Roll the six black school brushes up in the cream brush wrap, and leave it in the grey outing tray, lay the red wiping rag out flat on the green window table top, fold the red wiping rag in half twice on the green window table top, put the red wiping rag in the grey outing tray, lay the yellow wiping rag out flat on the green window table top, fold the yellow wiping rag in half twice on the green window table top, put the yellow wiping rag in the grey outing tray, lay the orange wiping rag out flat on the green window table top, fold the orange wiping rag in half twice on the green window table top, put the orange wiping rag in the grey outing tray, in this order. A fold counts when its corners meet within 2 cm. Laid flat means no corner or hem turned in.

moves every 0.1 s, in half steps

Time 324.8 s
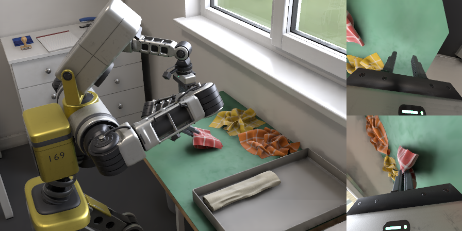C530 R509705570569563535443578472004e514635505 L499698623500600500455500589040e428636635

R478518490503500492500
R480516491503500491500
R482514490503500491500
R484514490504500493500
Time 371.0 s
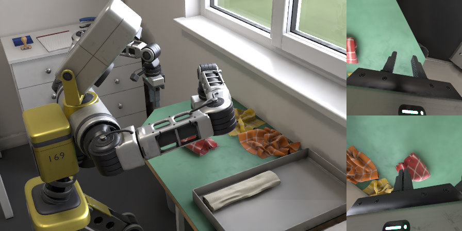C530 R519692561500600504402501478002e522636487 L469696616500600500455500589040e401637641

R491456508504516501500
R489456509504516501500
R488452511504516499500
R490450511503516499500
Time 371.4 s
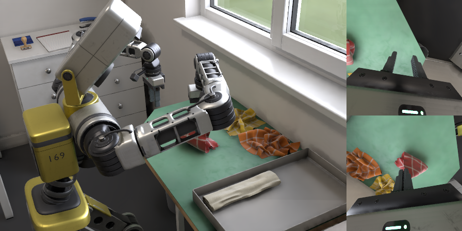C530 R517683563501600507401502490002e521632487 L469696616500600500455500589040e401637641

R490448511502516501500
R487448513504516501500
R487446514504516499500e487468508
R487446514504516499500e484466509
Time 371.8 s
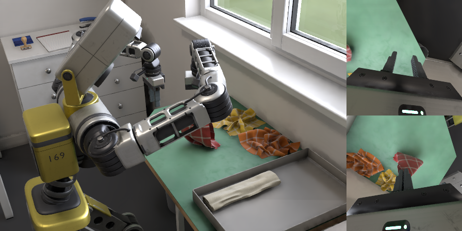C530 R514671566502600510400502502001e519626489 L469696616500600500455500589040e401637641

R487446514504516501500
R487448514504516501500
R489450515504514499500
R492470510503508499500
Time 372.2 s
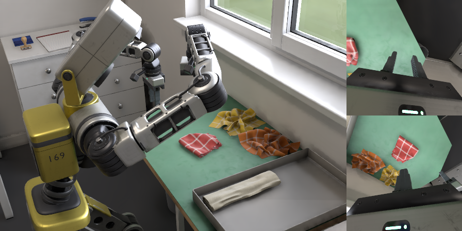C530 R512660569503599512401501513000e515620492 L469696616500600500455500589040e401637641

hold
hold
R504512499498492499510
R508524501498484499509
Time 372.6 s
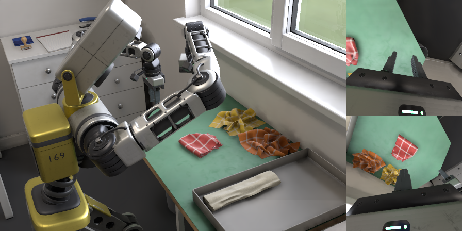C530 R512660569503599512401502512002e515620492 L469696616500600500455500589040e401637641

R513534500496482501500
R513540498496482501505
R515544499496482499500
R517550499498480499508
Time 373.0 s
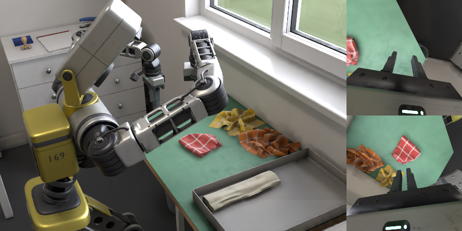C530 R514668569502600510400502499013e517625493 L469696616500600500455500589040e401637641

R517554499498480499500
R519558500496482501504
R519560500496482499500e507526504
R519562500496482499504e506524502
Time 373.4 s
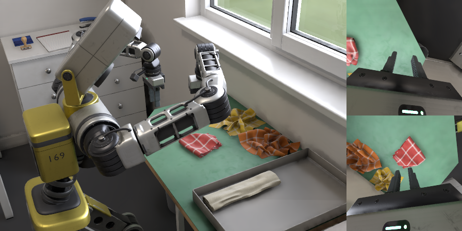C530 R518680569501600507401502485021e519632494 L469696616500600500455500589040e401637641

R517562499496482499500
R516564501496482501504
R516562503497482501500
R515560501498482499504
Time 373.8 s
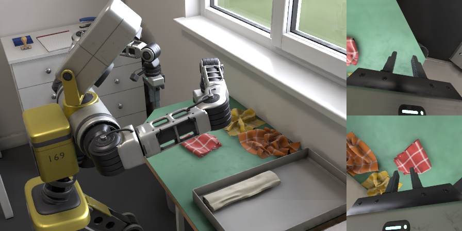C530 R522694570500600505404501471029e520639495 L469696616500600500455500589040e401637641

R512556502498480499500
R510554501496480499505
R508548501496482499500
R508542503496482499504
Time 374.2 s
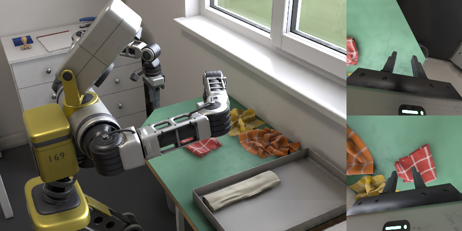C530 R524705570500600502409501458038e520645497 L469696616500600500455500589040e401637641

R506536502496482499500e496514511
R504532501498484499500e497510508
R502524501498490499500
R502516501
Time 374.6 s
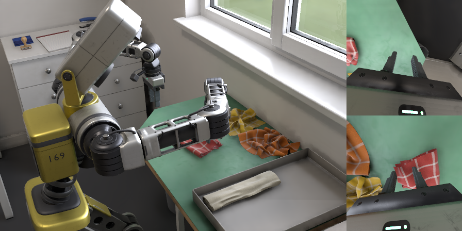C530 R525712570500600500414500448042e520648499 L469696616500600500455500589040e401638641

R500514500
R500518500
R500518500
R500514500
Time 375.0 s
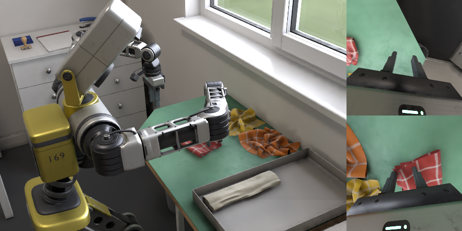C530 R525715570500600500415500448042e519650499 L469696616500600500455500589040e401638641

R500508500
hold
hold
R500500500500500500493
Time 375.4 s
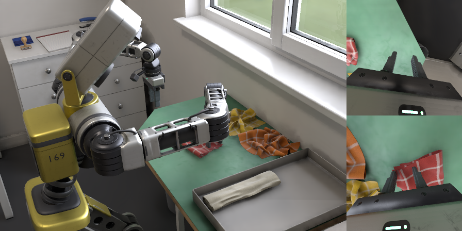C530 R525716570500600500415500448042e519651499 L469696616500600500455500589040e401638641

hold
hold
hold
R500498500500500500494
hold
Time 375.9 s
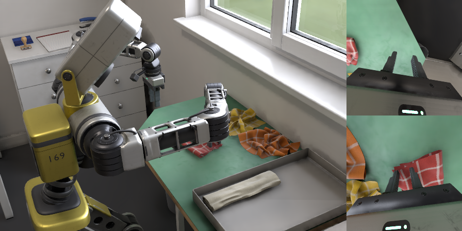C530 R525716570500600500415500448029e519651499 L469696616500600500455500589040e401638641

hold
hold
R500500500500500500494
hold
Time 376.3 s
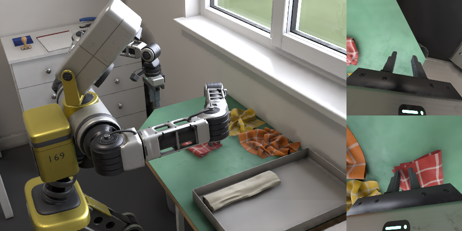C530 R525716570500600500415500448023e519651499 L469696616500600500455500589040e401638641

hold
hold
R500500500500500500494
hold
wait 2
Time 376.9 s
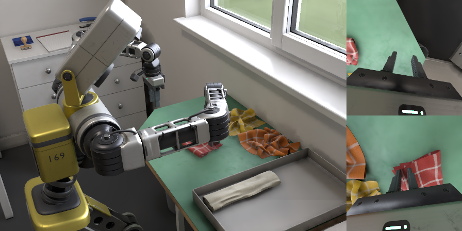C530 R525716570500600500415500448017e519651499 L469696616500600500455500589040e401638641

R502500501500500500494
hold
R500502500
hold
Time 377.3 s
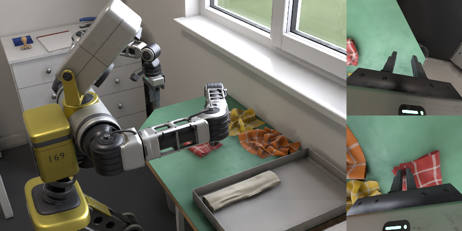C530 R525716570500600500415500448011e519651499 L469696616500600500455500589040e401638641

R500500500500500500494
R500500500500500500494
hold
hold
hold
R500500500
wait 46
R500496500
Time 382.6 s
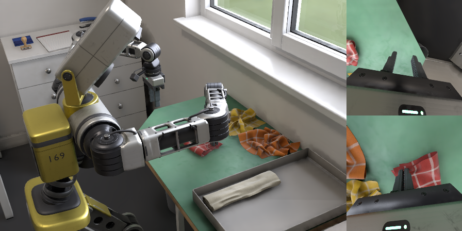C530 R525716570500600500415500448003e519651499 L469696616500600500455500589040e401638641

R498490499
R497482501
R497478501
R497474501
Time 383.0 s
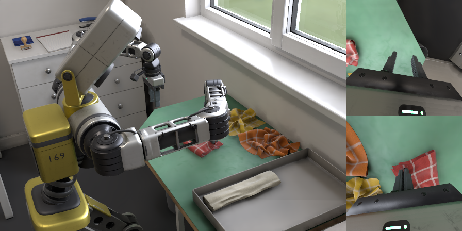C530 R525713570500600500415500448003e519649499 L469696616500600500455500589040e401638641

R498470499
R497466501
R496466501
R496470501
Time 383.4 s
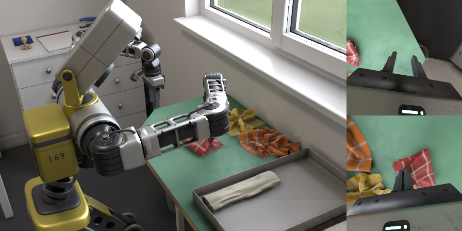C530 R524706571500600500415500448003e519646499 L469696616500600500455500589040e401638641

R498472499e498478499
R498474499
R497480501
R497486501
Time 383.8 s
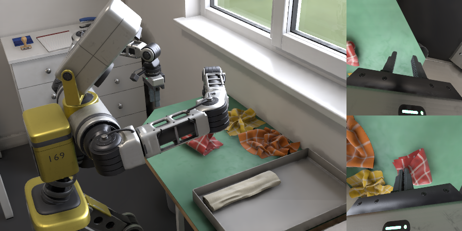C530 R524701570500600500415500448003e519642499 L469696616500600500455500589040e401637641

hold
hold
hold
R498492499502508501500
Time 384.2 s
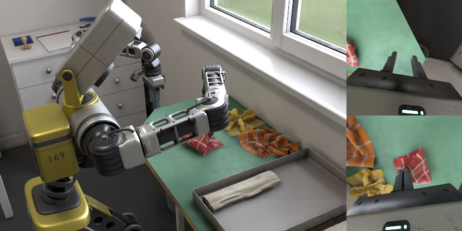C530 R523700571500600500415500448003e519642499 L469696616500600500455500589040e401637641

R496482501504514501500
R495474502504518499500
R493470502504520499500
R493466502504520501500
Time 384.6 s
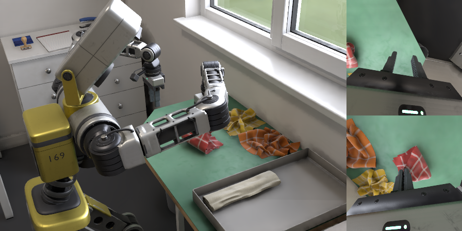C530 R522695571500600503409501459003e519640497 L469696616500600500455500589040e401637641

R493464502504518501500
R493462502504518501500
R490460503504518501500
R489456502504518501500
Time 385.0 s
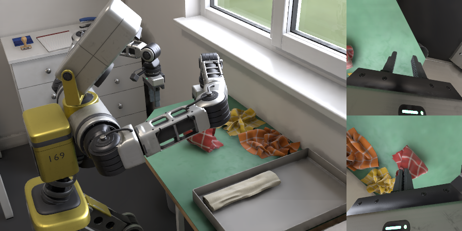C530 R521687571500600506404501472003e519636496 L469696616500600500455500589040e401637641

R488452504504518499500e493468496
R486452504504520499500
R486450504504520501500
R486448504504518501500
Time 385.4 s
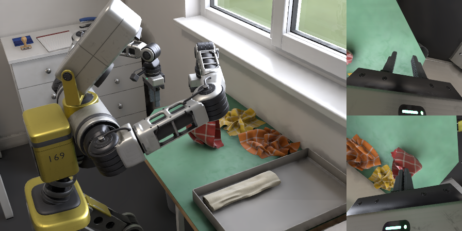C530 R518677572501600509401502486003e518630496 L469696616500600500455500589040e401638641

R487448506504518501500
R485448506502518501500
R485448507504518501500
R483446507504518499500
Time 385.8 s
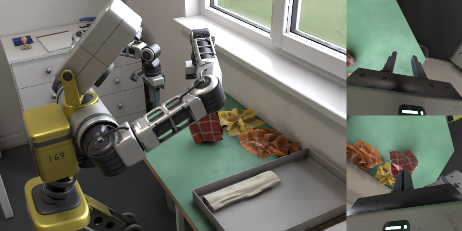C530 R515665573501599511400501499003e515625496 L469696616500600500455500589040e401638641

R484448505504518499500
R483448507504518501500e482468504
R485450507504520501500e481468506
R485452507504520501500e482472509
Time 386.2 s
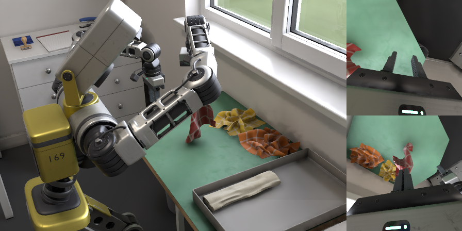C530 R511654575503599514401501513003e512618497 L469696616500600500455500589040e401638641

R485454507504518499500e483474507
R487456506504518499500
R485460506504518501500
R487462506504518501500
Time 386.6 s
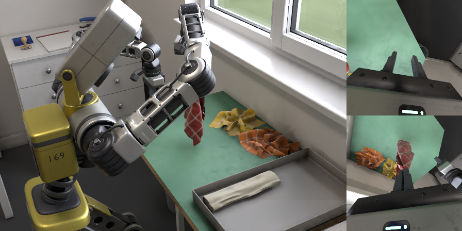C530 R508645576505599516404500527003e508613499 L469696616500600500455500589040e401637641

R487464506504518499500
R487468506504520499500
R489472507504520501500
R492476506504518501500
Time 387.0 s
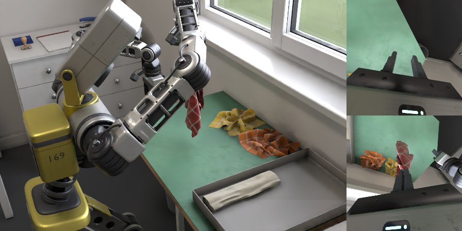C530 R506638577507598518408499540003e505610500 L469696616500600500455500589040e401637641

R492478504504516501500
R495486502502510501500
R497496501
hold
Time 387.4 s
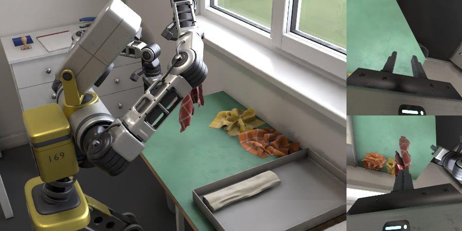C530 R504635578508598519412498547003e503608501 L469696616500600500455500589040e401637641

hold
hold
hold
hold
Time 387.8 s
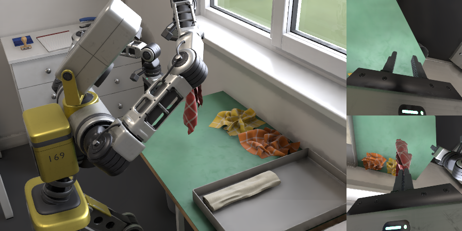C530 R504635578508598519412498547003e503608501 L469696616500600500455500589040e401637641

hold
hold
hold
hold
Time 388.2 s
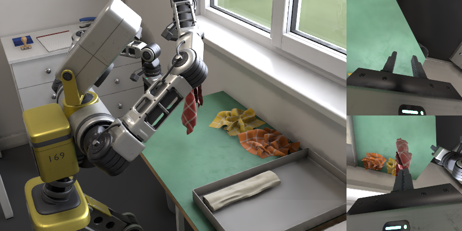C530 R504635578508598519412498547003e503608501 L469696616500600500455500589040e401637641

hold
hold
hold
hold
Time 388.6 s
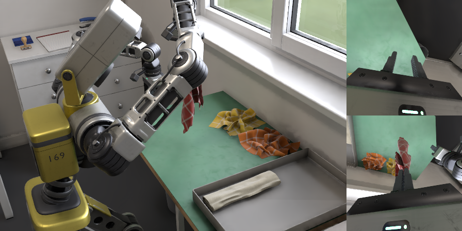C530 R504635578508598519412498547003e503608501 L469696616500600500455500589040e401637641

hold
hold
hold
hold
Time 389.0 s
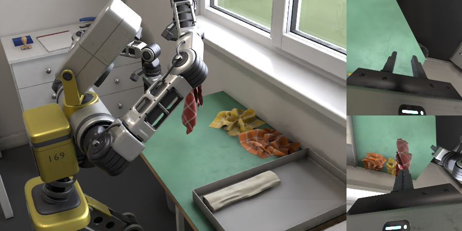C530 R504635578508598519412498547003e503608501 L469696616500600500455500589040e401637641

hold
hold
hold
hold
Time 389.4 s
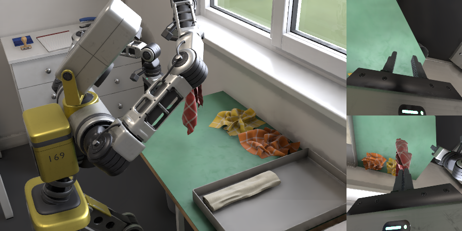C530 R504635578508598519412498547003e503608501 L469696616500600500455500589040e401637641

hold
hold
hold
hold
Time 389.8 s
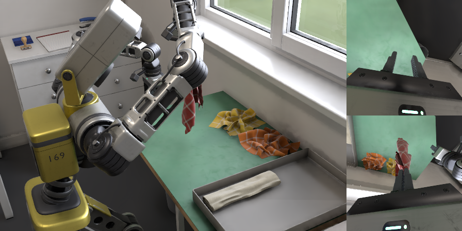C530 R504635578508598519412498547003e503608501 L469696616500600500455500589040e401637641

hold
hold
hold
R503500499500508500500
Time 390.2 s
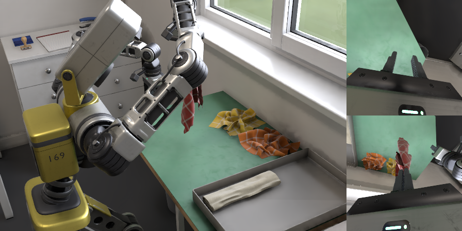C530 R504635578508598519412498547003e503608501 L469696616500600500455500589040e401637641

R505502498500514500500
R508502496502516501500
R510502497501518503500 L501500498
R510502497501522503500e497494497 L504494489503500492500
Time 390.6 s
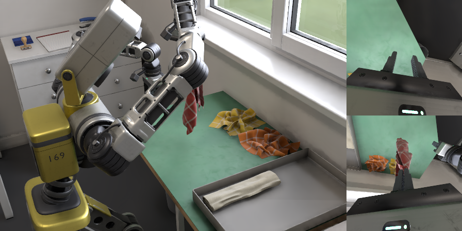C530 R506635577509598519418497557003e504608500 L469696616500600500455500589040e401637641

R510502497501524503500e495492496 L505490479506500487497
R510502495501526503500 L506486470508500484500
R513504494501526503500 L510484465508500484500
R515504494501528503500 L513484462508500484500
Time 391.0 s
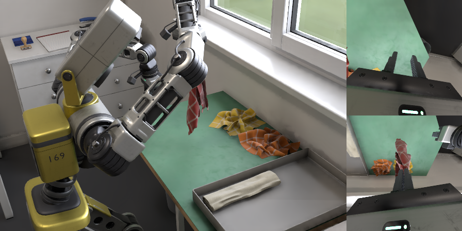C530 R508636576511598518430495571003e503607499 L470693610511599505455500589037e400637641

R515502494501530504500 L514482458508500484496
R515502494501532504500 L518482453508500484500
R513504494501534503500 L521480450508500484500
R515504494501534503500 L524480449508500484500
